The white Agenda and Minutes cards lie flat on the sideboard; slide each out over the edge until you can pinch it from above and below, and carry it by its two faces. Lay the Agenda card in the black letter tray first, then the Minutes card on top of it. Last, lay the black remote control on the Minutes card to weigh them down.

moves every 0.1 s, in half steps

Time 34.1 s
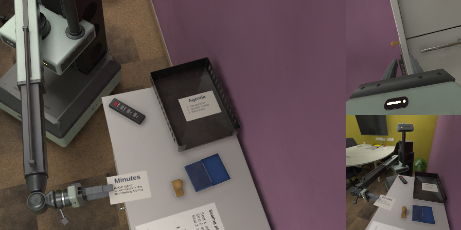C562 R472893382598500521500600500040e399893392

R531498506
R517500505
hold
R500500500
R500500498500500500460
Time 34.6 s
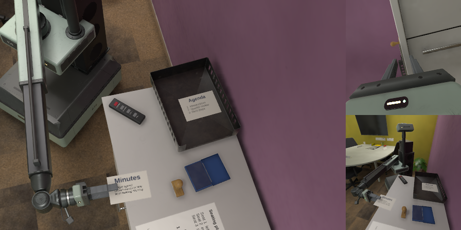C562 R475893382598500521500600500040e403893393

hold
hold
hold
hold
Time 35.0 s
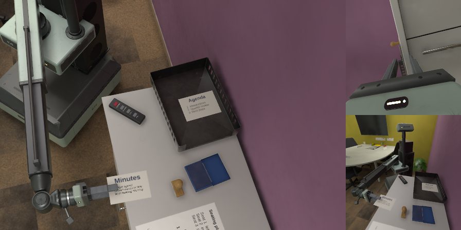C562 R475893382598500521500600500023e403893392

hold
hold
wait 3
R500496502
R500490502e500492502
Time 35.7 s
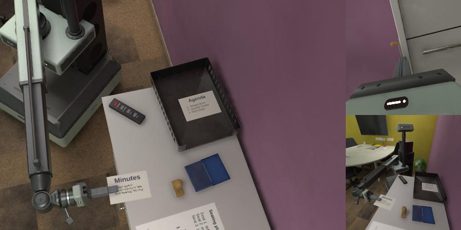C562 R475893382598500521500600500000e403893393

R500480500e500482500
R500470500e500470500
R500462500e500462500
R500452500e500456500
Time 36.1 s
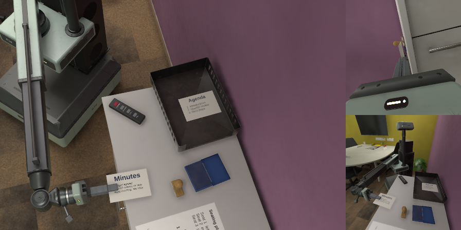C562 R475887382598500521500600500000e403887393

R500444500e500454500
R500440500e500454500
R500444500e500456500
R500448500e500454500
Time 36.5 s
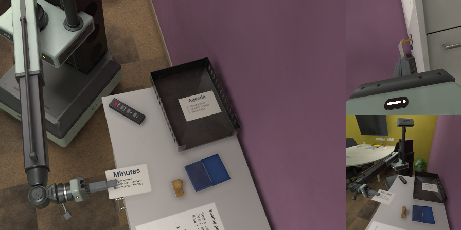C562 R475876382598498521501600501000e403877393

R500448500e500454500
R500450500e500456500
R500450500e500456500
R500450500e500456502
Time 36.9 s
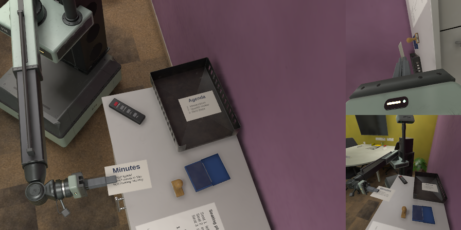C562 R475866382598499521501600501000e403867393

R500450500e500454502
R500450500e500454502
R500448500e500456502
R500448500e500454502
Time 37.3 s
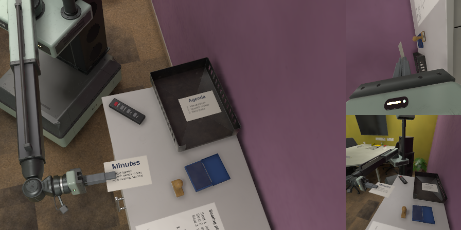C562 R475856382598499521501600501000e403857393

R500448500e500456502
R500448500e500454502
R500450500e500456502
R500450500e500456502
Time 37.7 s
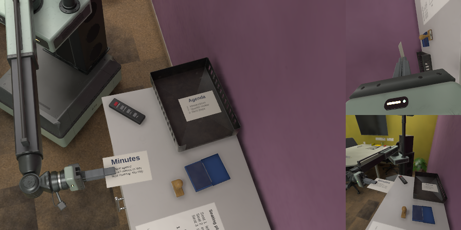C562 R475846382598499521501600501000e403847393

R500450500e500454502
R500450500e500456502
R500454500e500456502
R500462500e500454502
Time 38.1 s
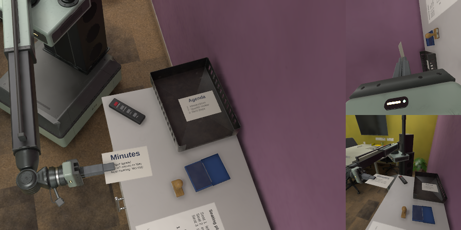C562 R475836382598499521501600500000e403837392

R500472500e500466502
R500484500e500484502
hold
hold
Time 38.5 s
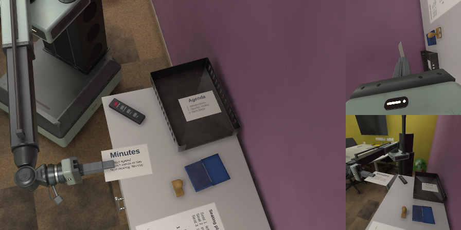C562 R475833382598500521500600500000e403832392

R516508521500500502500
R535518543497498508500
R553526565496498511500
R560530572497498514500
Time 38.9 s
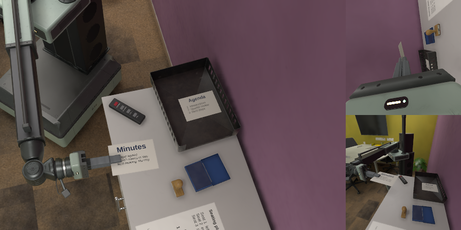C562 R481836390597505522495600498000e409832399

R563534579497496514500
R565536579497496516500
R563536577495496515500
R561534578495496515500
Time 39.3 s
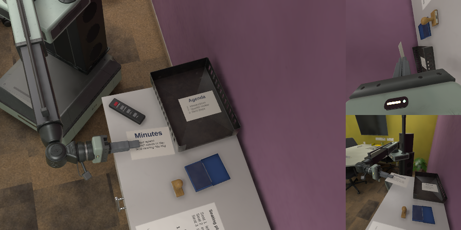C562 R495843407596516524485599496000e422832414

R561534578495496515500
R561536578497496516500
R561536578497498516500
R559534578495498515500
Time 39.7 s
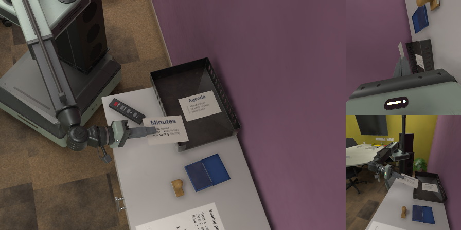C562 R508850423593527525474596493000e435832428

R558536580495496515500
R557536578495496515500
R556536580495496515500
R558534582495496515500
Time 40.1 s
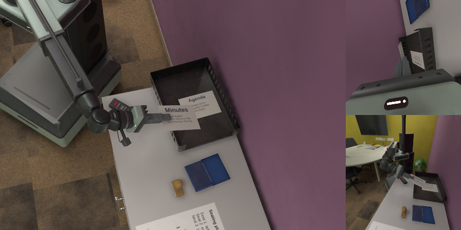C562 R521858440589538527464593489000e448832443

R558534580495496515500
R556534580495496515500
R555534577495496515500
R554532573495498515500
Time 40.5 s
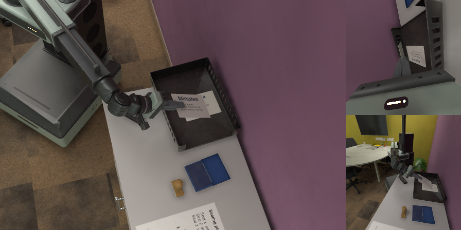C562 R533865457583548527454588485000e462832458

R548530562495498513500
R543528553495498513500
R536526535495498513500
R532524524496498511500
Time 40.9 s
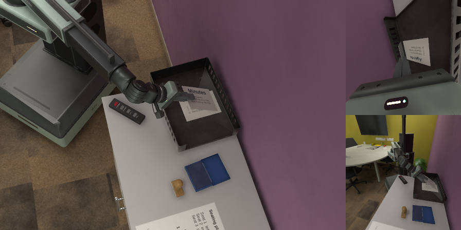C562 R543871468577557527446582481000e473832468

R526520513496500509500
R519516508497500508500
R509508504
hold
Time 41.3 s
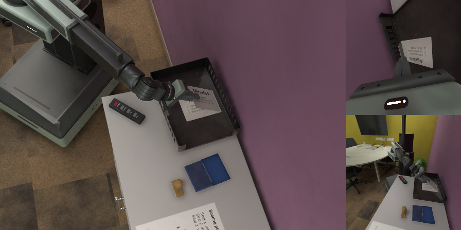C562 R547874470574562526441578479000e479832470

hold
R500500500500500500540
R500500500500500500540
R500500500500500500540
R500500500500500500540
R500500500500500500540
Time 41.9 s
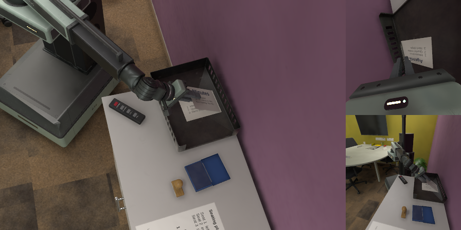C562 R547874470574562526441578479027e479832470

R500500500500500500519
hold
hold
R498502500
R496514497499500508500
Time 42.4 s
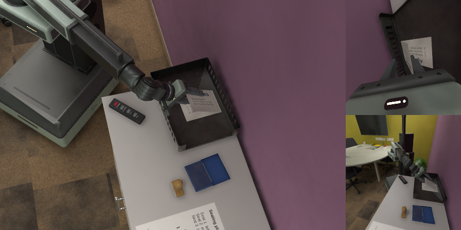C562 R547874470574563526441578479046e479832470

R492528497495500515500
R489538496492500521500
R483544495491500525500
R477544492491500527500
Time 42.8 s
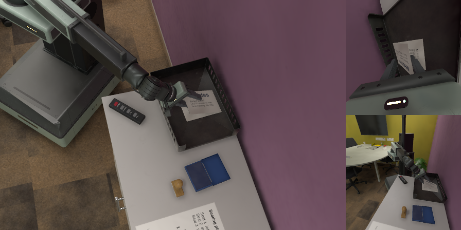C562 R545881469564573522431568476046e483832471

R475536491492500523500
R473522491495500513500
R473510491499500506500
R477504492
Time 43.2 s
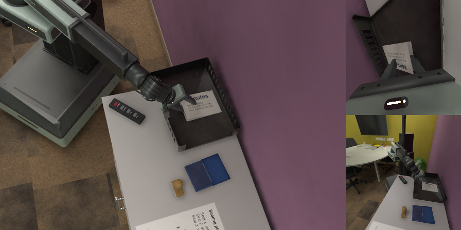C562 R539887467556581520424559473046e483833471

R483500495
hold
hold
hold
